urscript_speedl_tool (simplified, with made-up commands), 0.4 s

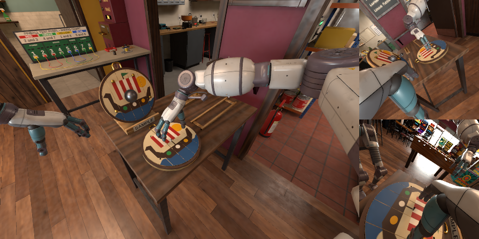R -31 491 480, 1 100 -1, -78 0 -63, 107, tips 22 -6 154, 30 120 155, 6 123 154. L -439 412 345, 0 100 0, -77 0 -64, 119, tips 21 14 152, 30 -130 154, 6 -130 154. Base. Head -23 41. Camera 1383, 0 65 76, 100 0 0

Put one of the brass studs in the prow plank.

right: speedl(in_tool([-0.151, -0.167, -0.002, -0.02, -0.01, 0.63]), a=5)
right: rq_move(90)
right: set_thumb([0.001, 0.030, -0.001])
right: set_index([0.000, -0.034, 0.000])
right: set_middle([0.000, -0.034, -0.001])
left: speedl(in_tool([0.000, 0.000, 0.000, 0.00, 0.00, 0.00]), a=5)
left: rq_move(0)
left: set_thumb([0.000, 0.000, 0.000])
left: set_index([0.000, 0.000, 0.000])
left: set_middle([0.000, 0.000, 0.000])
set_base([0.000, 0.000, 0.000])
set_head([0.00, 0.00])
